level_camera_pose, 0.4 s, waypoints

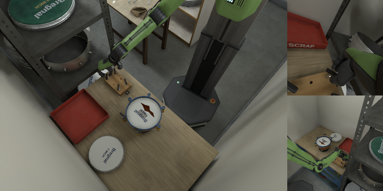R -227 1040 677, 1 100 -3, -100 1 -3, 21, tips 15 29 124, 23 65 125, 7 65 125, -10 41 65. Base. Camera 1116, 0 89 46, 100 0 0
R443760419501600497400501497021t500500500i500500500m500500500r500500500 B500500500

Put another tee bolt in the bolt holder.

R448748406502600500401502486021t500501500 B500500499
